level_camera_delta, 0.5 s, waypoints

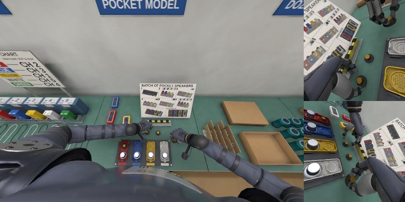R 159 723 188, 0 100 0, -70 0 71, 11, tips 16 34 125, 24 60 125, 6 60 125, -10 41 57, -22 41 52. L -38 760 265, 0 100 0, -71 0 -70, 39, tips 15 -20 125, 24 -74 126, 6 -74 125, -10 -41 66, -22 -39 60. Base. Camera 801, 0 81 58, 100 0 0

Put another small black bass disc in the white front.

R429522471500501499489t501512496i499494498m500494497r499501499l500501499 L500500500500500500501t500501500i500500500m500500500r500500499l500500499 B500500500
